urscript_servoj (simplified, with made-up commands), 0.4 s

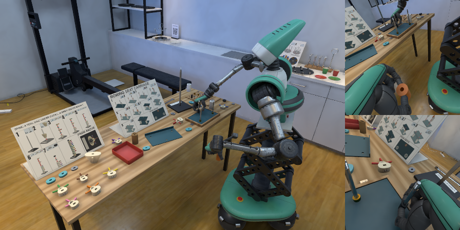R joints 95 47 -117 100 -121 21 -120, 530 -86 35, -11 33 -94, 94 34 1, 4, tips 18 33 106, 18 59 108, 7 45 63, -10 43 56, -22 42 50. L joints -34 28 52 118 92 -99 -54, 208 400 77, -24 -25 -94, -71 71 0, 12, tips 17 -28 107, 18 -64 108, 6 -45 63, -10 -43 56, -22 -42 51. Torso joints 212. Base. Camera -54 1468 940, 40 -77 -49, -89 -46 1
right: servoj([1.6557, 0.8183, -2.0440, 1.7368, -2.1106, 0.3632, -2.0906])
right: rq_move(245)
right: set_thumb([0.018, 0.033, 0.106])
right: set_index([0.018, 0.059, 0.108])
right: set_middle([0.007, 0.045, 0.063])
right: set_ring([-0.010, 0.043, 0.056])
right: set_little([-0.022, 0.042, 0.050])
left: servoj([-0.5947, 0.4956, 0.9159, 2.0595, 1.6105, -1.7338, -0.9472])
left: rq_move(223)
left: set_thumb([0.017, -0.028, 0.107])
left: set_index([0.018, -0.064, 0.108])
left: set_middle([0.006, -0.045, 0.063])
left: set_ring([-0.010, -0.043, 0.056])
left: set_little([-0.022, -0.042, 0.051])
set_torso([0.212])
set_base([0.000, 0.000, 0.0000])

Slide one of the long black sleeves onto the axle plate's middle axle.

right: servoj([1.6220, 0.8091, -2.0337, 1.7158, -2.1487, 0.3529, -2.0707])
right: rq_move(239)
right: set_thumb([0.018, 0.031, 0.107])
right: set_index([0.018, 0.060, 0.108])
right: set_middle([0.007, 0.045, 0.062])
right: set_little([-0.021, 0.041, 0.051])
left: servoj([-0.5943, 0.4960, 0.9155, 2.0586, 1.6106, -1.7338, -0.9472])
left: rq_move(255)
left: set_thumb([0.018, -0.034, 0.105])
left: set_index([0.020, -0.054, 0.103])
left: set_middle([0.006, -0.045, 0.062])
left: set_ring([-0.011, -0.042, 0.056])
left: set_little([-0.022, -0.042, 0.050])
set_base([0.000, 0.000, 0.0002])
